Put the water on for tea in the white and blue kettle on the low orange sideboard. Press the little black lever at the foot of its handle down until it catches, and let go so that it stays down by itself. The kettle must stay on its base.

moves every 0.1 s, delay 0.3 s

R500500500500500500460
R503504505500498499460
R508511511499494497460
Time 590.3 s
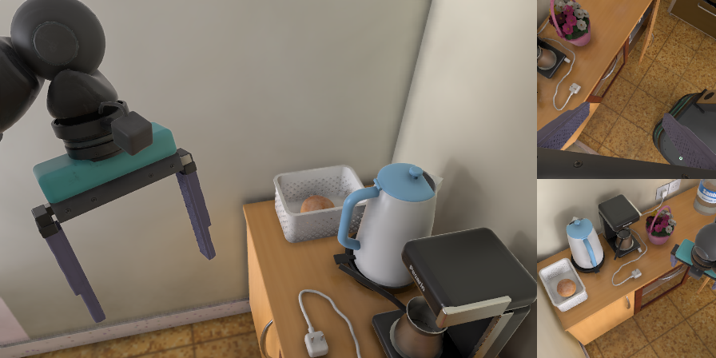C540 R468602325518596479420502440128e434545330

R514519519499490495500
R518526526499487493460
R522530531499484492460
R523532534498483491460
R525532534499483491460
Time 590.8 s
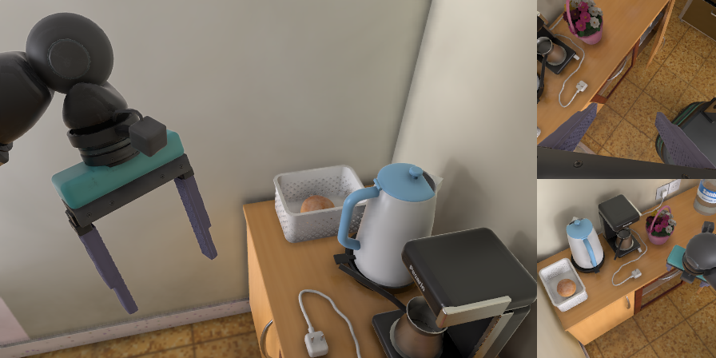C540 R472608331525595480427505432091e434550333

R525532534499483491460
R525532534499483491477
R525533535499483491500
R526532534499483492500
R527532534499483492500
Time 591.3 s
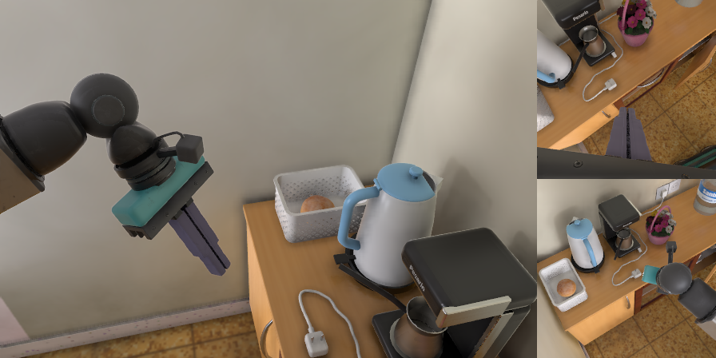C540 R485626348545589488452512413000e433567343

R527532534499484491500
R528532533499484491500
R529531533499484492500
R529530532499484492500
R530530531499484492500
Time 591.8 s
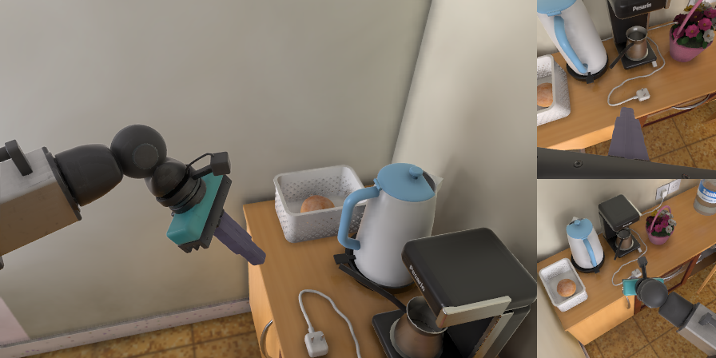C540 R499643366559581501482514403000e436586351

R532530530499484492500
R532527527499485493500
R530523523499487493500
R525517517500490494500
R519512512500493496500
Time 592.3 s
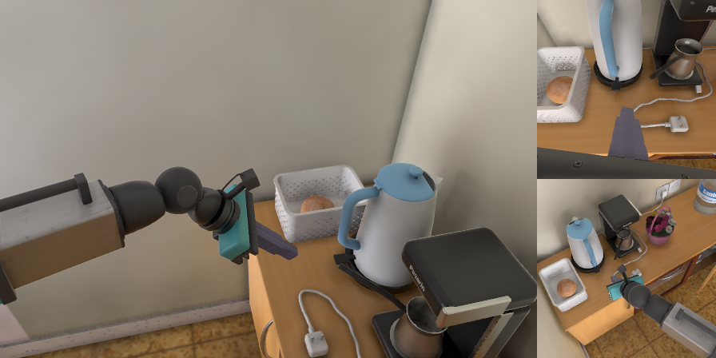C540 R515659383567572517513512402000e445605357

R512507506500495498500
R505503502
hold
hold
R501500501
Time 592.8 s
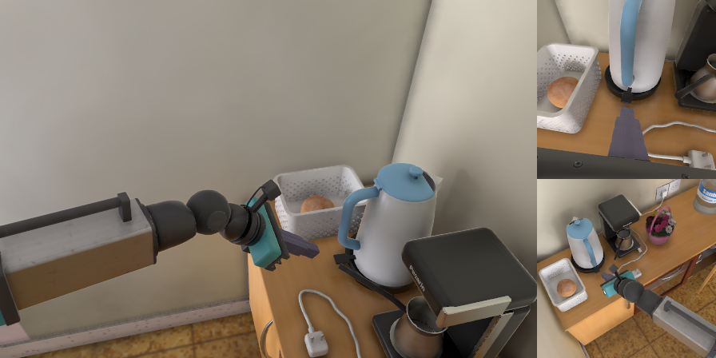C540 R525667390569567527528509404000e455616358

R508505505500500499500
R517510509501500498500
R525514512501501497500
R528515512501501496500
R525513510501500496500
R519509506
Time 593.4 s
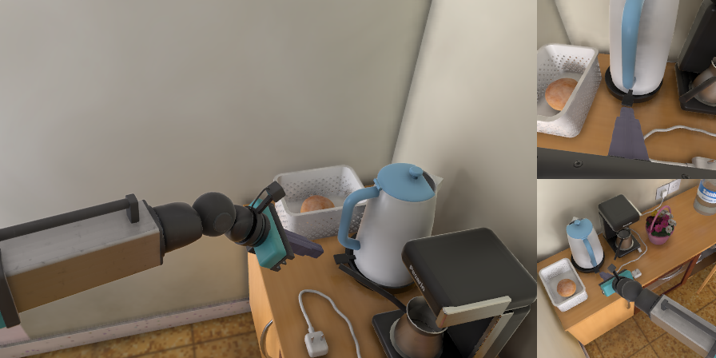C540 R528669392570566527528509405000e458619360

R512506503501500499500
R508506501
R504506500
R502506501
R502507501
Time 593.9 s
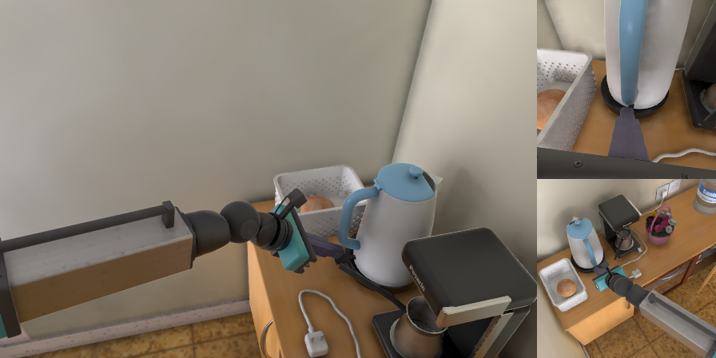C540 R540675396573562528528510404000e467626364

R502508500
R501508500
hold
hold
hold
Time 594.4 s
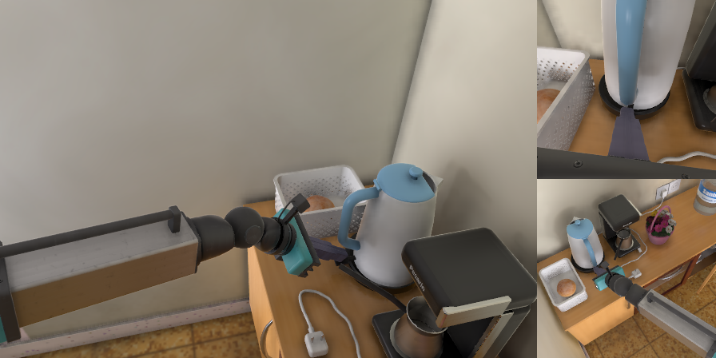C540 R541678396574561528528510405000e469630364

R495494500
R489488498500500500540
R480481495500500500540
R472476492500500500540
R465471489500500500540
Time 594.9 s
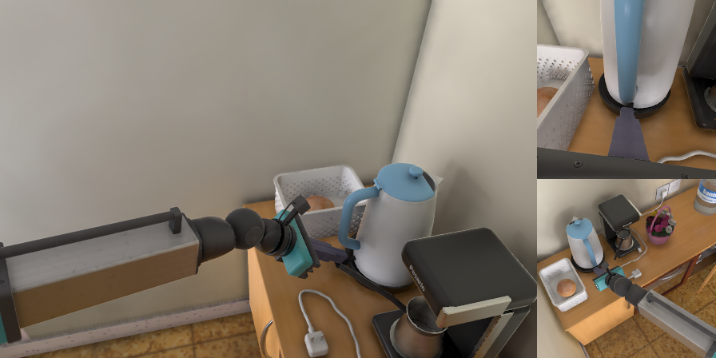C540 R541678396574562528528510405000e469629364

R463469486500500500540
R465469485500500500540
R468472486500500500540
R476478488500500500540
R484485492500500500528
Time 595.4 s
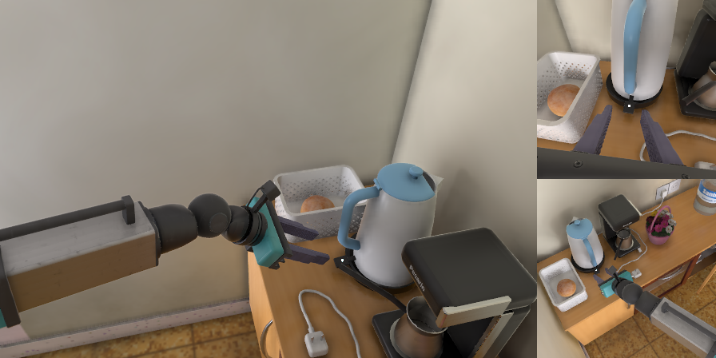C540 R526664392574561528528510405059e453617359

R492492496
hold
hold
hold
hold
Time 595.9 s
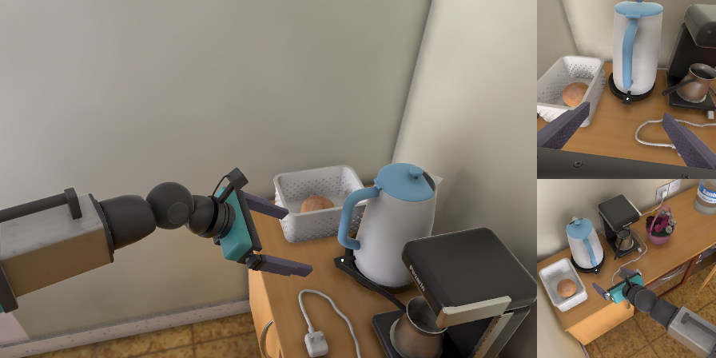C540 R514654386574561528528510405127e442608353

hold
hold
hold
hold
hold
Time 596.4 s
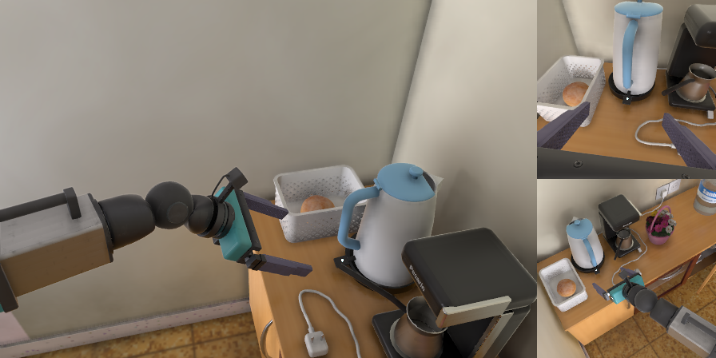C540 R514654386574561528528510405127e442608353

hold
hold
hold
hold
hold
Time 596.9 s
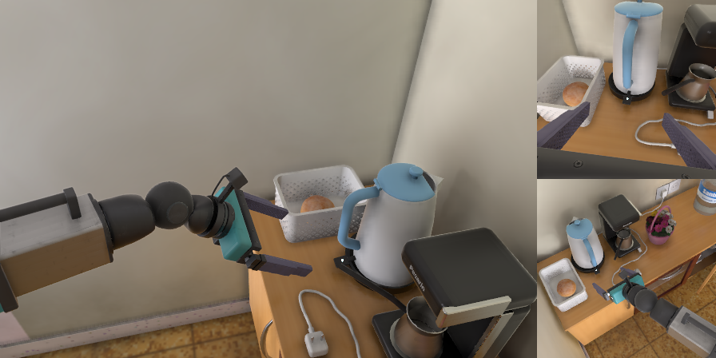C540 R514654386574561528528510405127e442609353

done
